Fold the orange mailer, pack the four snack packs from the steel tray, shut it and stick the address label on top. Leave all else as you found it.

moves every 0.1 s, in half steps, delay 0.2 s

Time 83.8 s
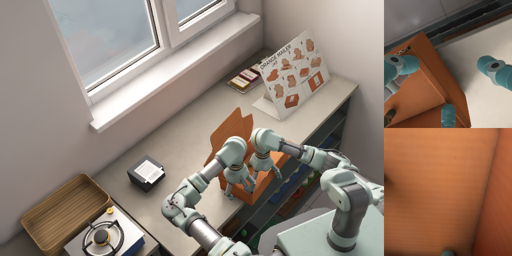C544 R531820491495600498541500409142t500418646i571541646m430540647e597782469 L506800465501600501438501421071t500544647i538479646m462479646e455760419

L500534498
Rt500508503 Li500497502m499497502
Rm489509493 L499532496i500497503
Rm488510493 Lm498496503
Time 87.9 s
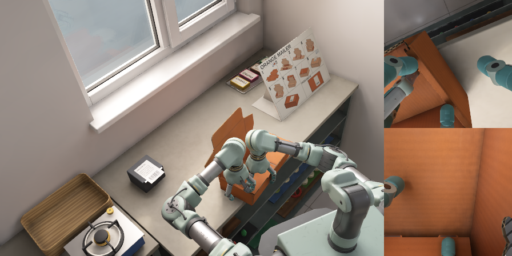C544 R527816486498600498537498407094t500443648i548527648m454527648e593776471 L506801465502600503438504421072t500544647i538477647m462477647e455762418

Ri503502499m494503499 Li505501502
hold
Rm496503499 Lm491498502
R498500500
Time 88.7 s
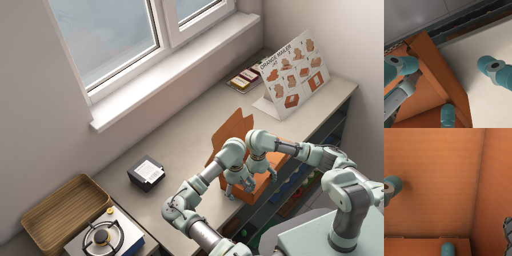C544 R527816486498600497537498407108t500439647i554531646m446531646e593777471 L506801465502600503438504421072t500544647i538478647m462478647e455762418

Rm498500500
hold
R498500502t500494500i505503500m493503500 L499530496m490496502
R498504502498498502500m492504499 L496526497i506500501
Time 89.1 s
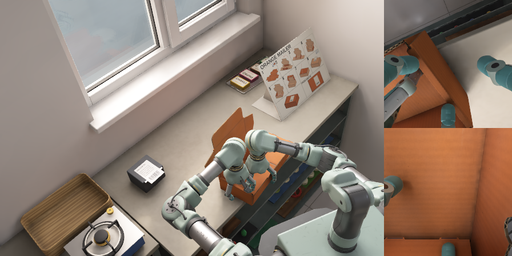C544 R527816486498600497538498407109t500439647i554531646m446532646e593777471 L506801465502600503438504421071t500544647i538478647m462479647e455762418

R495506503498496502500t500492500i506503500m490505499 L496524497m490496501
R493508503498496502500t500493500i506503500m488506498 Li507500501
R491506502500494502500m489505498 L496524497
R492504500t500493500i508504500m485506497e486512491 Li506499502m489495502
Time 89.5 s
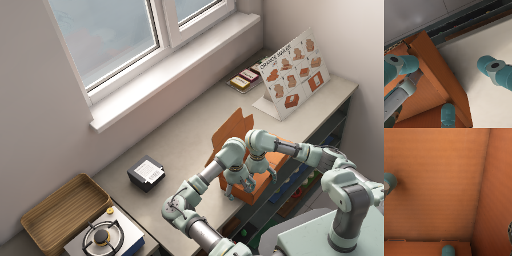C544 R526817486497600496539498408125t500430647i561535646m439536647e593778470 L506801465502600502438503421071t500544647i538478646m463479646e455762418

R492504500500494502500t500496500i505502501m488505498
R490504500500494500500t500492500i508503500m484507496 Lm488495502
R488504498m484507495
R487506495498496500500m484507494
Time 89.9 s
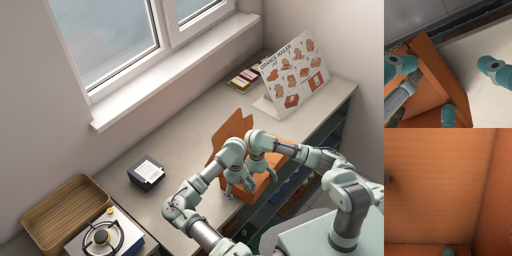C544 R525817487497600497542498409142t500422647i571542645m434539648e591779469 L506801465502600502438503421074t500544647i539478646m460478647e455762419

R488506491i500498502m483507492 Lm494496501
R490504490i499498502m484506492 Li500498502m506502499
Ri497497502m483506491 L499522496i499498502m509504499
Ri494496503 L497530495i498498502
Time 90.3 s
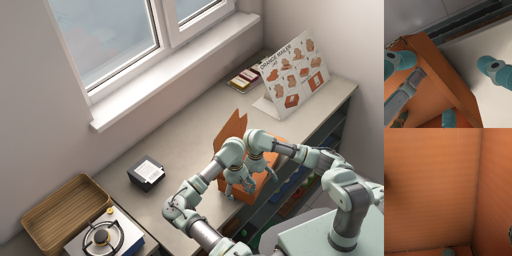C544 R525818487497600497543498410142t500418647i577544645m432540649e590778469 L506802466503600500438502421081t500544647i544479646m454474648e455762418

Rt500501500i494496503m482507490 L497534495i497498502m504502499
Ri495497502m482507489 Li497497503
Ri495498502m481508489 L495532497i496497503
Ri495498501m481508489 Li495497503
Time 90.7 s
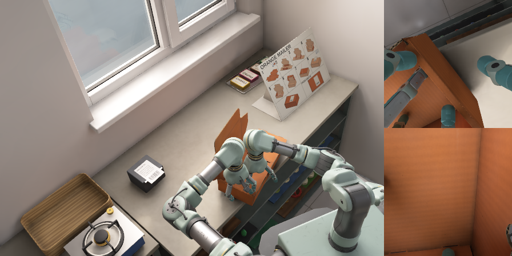C544 R525817487497600498544499410142t500417646i573541647m432540648e590779469 L506803465505600500438503422075t500544647i543480645m461478647e455763418

Rt500502501m480508489 Li494496503
Li493496504
Rt500502501i499500500m479508488 Li492496504
Li492495504
R489508494494498501500t500503501i500501500m479509488 L494526499i491495504e511516504
R485510501489492504500i501501500m478509488 L492518498i491494504e511510506
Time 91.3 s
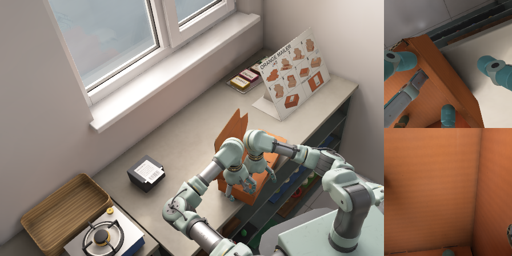C544 R525818487497600498544500410142t500417646i569539647m432540647e590779469 L506803465506600500438503422074t500544647i542479646m462478646e455763418

R485516503485490505500 L494510499i490494503
R489520504482492506500m478508488 L494502499i491494503
R492520498484496507500i500498501 L492490498t500497500i495500500m504502500
R499516496489500506500t500501501 L491472496t500488498i488508497m515508497
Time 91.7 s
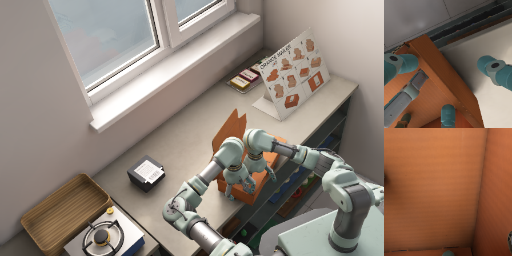C544 R524818488496600495547497412142t500419647i570542646m430541646e589780468 L506802465505600500438503422072t500544647i538478647m462478646e455763418

Rt500500501m485509491 L490464498501492506500t500481496i480513493m522513494
Rt500501501m492506494 L494470501501476504500t500501500i504500500m498499501
R501516496m496504497 L497486503502462502500t500507502i510495502m491495503
Ri500499500m498504498 L499496504502454500500t500509502e498492500
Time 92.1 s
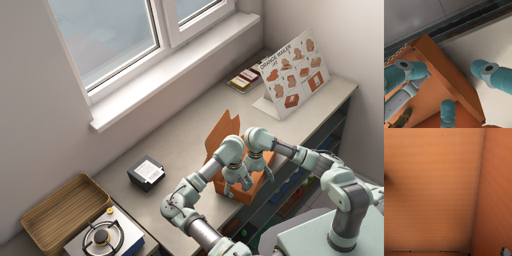C544 R523819489491599491548496412142t500418647i571541647m417544641e590782468 L504797465501600500440501420038t500530644i522487644m477487643e454756419

Rm500503499 L497498503500454498500
Rm503503500 L497500503500454498500m499499500
Rm505502501 L497500504500454498500t500499500i500501500m501500500
Rm506501502 L499498504500454498500i499501500m501500500
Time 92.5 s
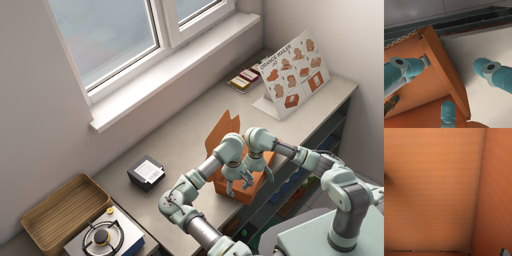C544 R523819489490599491548497412142t500418647i571540647m417544642e590782467 L504796466501600501460501408062t500539647i534480646m466481647e454755419

Ri500500499m505500502 L499498504503454496500t500497499i497502499m504502499
Ri500501499m505499502 L497498504500454498500t500492498i490506497m510506497e498494500
Rm504498502 L497500504500454498500t500498500i497502500m504502499
Rt500502500m503498502 L499498504500454498500t500501501i502499501m498499501
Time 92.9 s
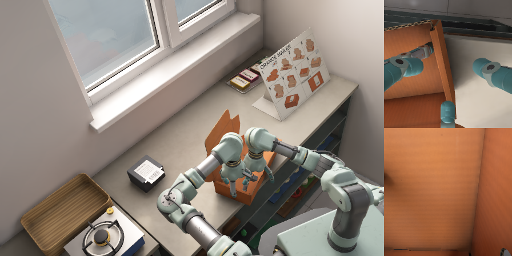C544 R523820488490599491548497412142t500418647i571540647m425545644e590782467 L504797466502600502490502400058t500537646i532482646m468482646e452752418

Rm502498501 L499498504502454498500i504498502
Rm501498501 L497498504502454498500
Ri500500501 L497498504500454498500t500499500i500499500m499500500
L499498504501454496500t500499500
